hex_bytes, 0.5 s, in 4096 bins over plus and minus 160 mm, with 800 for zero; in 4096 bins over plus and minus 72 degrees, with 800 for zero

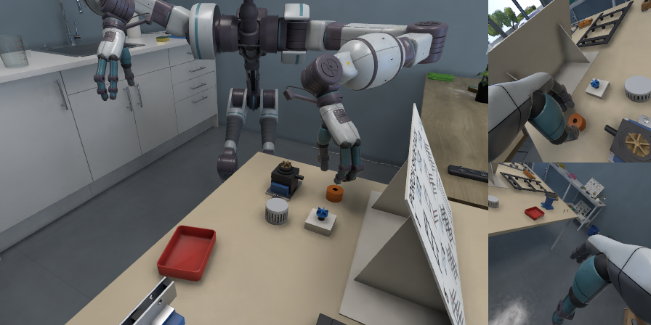R -385 257 921, 0 100 0, -11 0 -99, 119, tips 21 -14 152, 30 130 154, 6 130 155. L 234 405 662, 0 100 -1, -47 1 88, 43, tips 21 -26 153, 33 -88 155, 9 -90 155. Base. Camera 1240, 0 50 87, 100 0 0

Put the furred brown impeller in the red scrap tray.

800800800800800800000800800800800800800800800800BA3BA25FE8048018C8BB78047EC8007FF8087F37FC820800800800800
